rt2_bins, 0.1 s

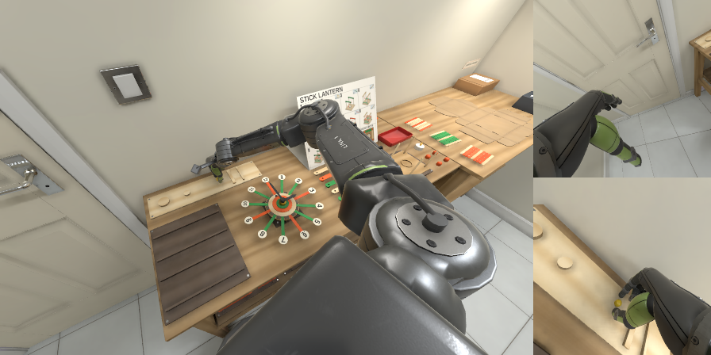R 613 -253 15, 0 0 -100, 100 -5 0, 12, tips 15 27 124, 15 65 125, 7 44 74, -10 40 66, -21 39 59. L 324 494 344, 0 0 -100, -100 0 0, 96, tips 15 12 123, 21 -106 124, 4 -106 125, -13 -107 122, -28 -104 102. Base. Head -41 48. Camera 81 -50 607, 50 -44 -74, -66 -75 0

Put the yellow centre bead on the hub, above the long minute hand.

0 128 128 128 128 128 128 243 128 131 128 128 126 128 128 128 128 128 128 128 128 128 128 128 128 128 128 128 128 0 128 128 128 128 128 128 128 128 128 128 128 128 128 128 128 128 128 128 128 128
